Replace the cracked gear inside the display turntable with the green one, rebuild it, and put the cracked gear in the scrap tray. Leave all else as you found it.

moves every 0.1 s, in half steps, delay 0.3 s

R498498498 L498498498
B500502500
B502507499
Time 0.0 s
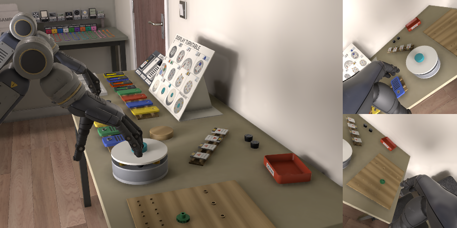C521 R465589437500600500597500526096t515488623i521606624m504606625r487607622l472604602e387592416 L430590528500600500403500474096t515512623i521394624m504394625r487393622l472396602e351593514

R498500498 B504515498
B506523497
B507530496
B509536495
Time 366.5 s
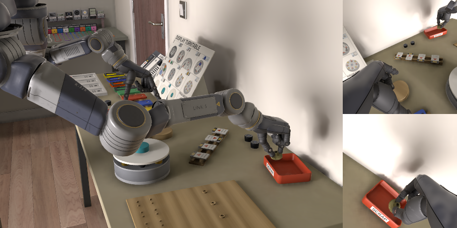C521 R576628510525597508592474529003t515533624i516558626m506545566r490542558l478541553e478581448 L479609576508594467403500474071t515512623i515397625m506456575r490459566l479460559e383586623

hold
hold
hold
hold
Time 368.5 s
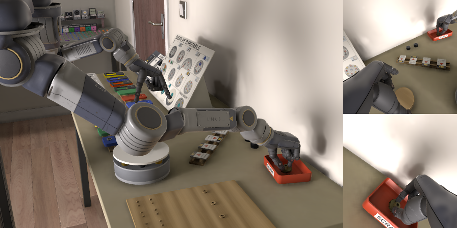C521 R580640512525597508592474529003t515533624i516558626m506545566r490542558l478541553e481585454 L483609577509594467403500475071t515512623i515397625m506456575r490459566l479460559e388586625

R498496498t500497500i500503499m500499503r500498503l501498502
Rt500489500i499513499m500500504r500499503l500500503
R498492498t500487500i499517500m500500506l500500504
R498478498t500489500m500500505r500500502l500500503
R498458498m500499504r500500502
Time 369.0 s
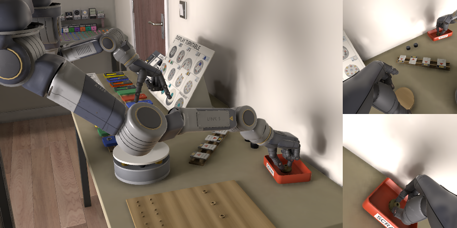C521 R580640512525597508592474529007t515530624i516561625m506544568r490541561l479540555e481585454 L483609577509594467403500475071t515512623i515397625m506456575r490459566l479460559e388586625

R496434498m500500502r500500502l500500501
R494414496r500500502l500500501e512472475
R485404489r500500502e511470465
R470404480r500500502
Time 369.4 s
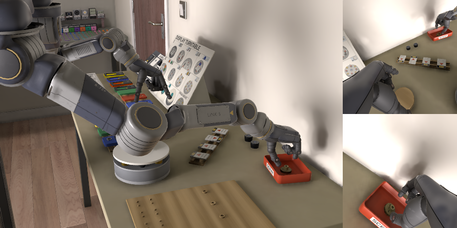C521 R580631512525596508592474529024t515520624i515575626m506543574r490541563l478540558e481583451 L483609577509594467403500475071t515512623i515397625m506456575r490459566l479460559e387586625

R451424468l500499501
R434448455
R421476446e460526431
R417494444l501500500e451532434
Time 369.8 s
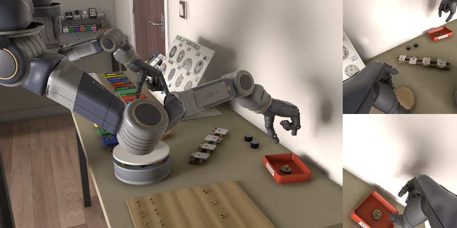C521 R574612508525596508592473529025t515519624i515575626m506544574r490541565l478540559e481580441 L483609577509594467403500475071t515512623i515397625m506456575r490459566l479460559e387586625

R432500455
R453502470
R475502484
hold
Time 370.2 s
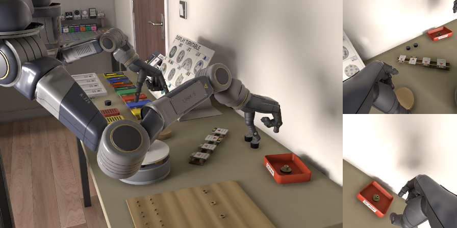C521 R558609497526596508592473528025t515519624i515575626m506544574r490541566l479539559e471586427 L483609577509594467403500475071t515512623i515397625m506456575r490459566l479460559e388586625

hold
hold
hold
hold
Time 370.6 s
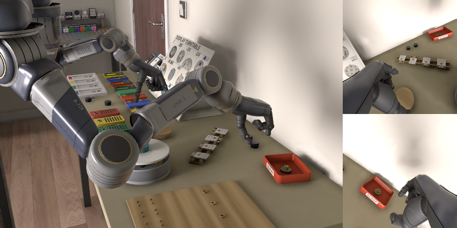C521 R555609496525597508592474529025t515519624i515575626m506544574r490541566l479539559e469588426 L483609577509594467403500475071t515512623i515397625m506456575r490459566l479460559e388586625

hold
hold
hold
hold
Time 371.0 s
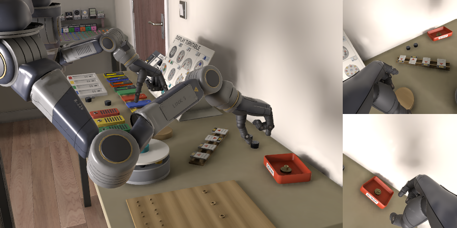C521 R555609495525597508592474529025t515519624i515575626m506544574r490541566l479539559e469588426 L483609577509594467403500475071t515512623i515397625m506456575r490459566l479460559e388586625

hold
hold
hold
hold
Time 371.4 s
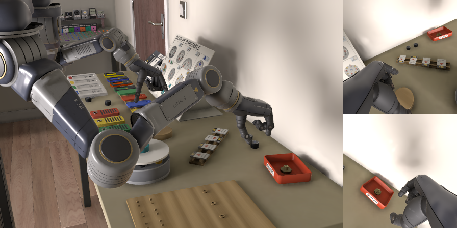C521 R555609495525597508592474529025t515519624i515575626m506544574r490541566l479539559e469588426 L483609577509594467403500475071t515512623i515397625m506456575r490459566l479460559e388586625

done
